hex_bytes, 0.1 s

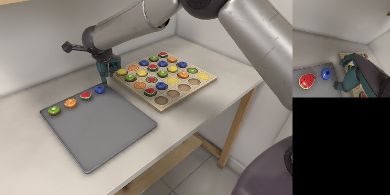R -151 445 674, 0 100 0, 5 0 100, 56, tips 15 11 124, 24 82 126, 6 83 126, -10 40 66, -21 39 60. Camera 1256, 0 62 78, 100 0 0

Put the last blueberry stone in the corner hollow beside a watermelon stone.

8397E983280080080069A800800800800800800800800800800800800800800800
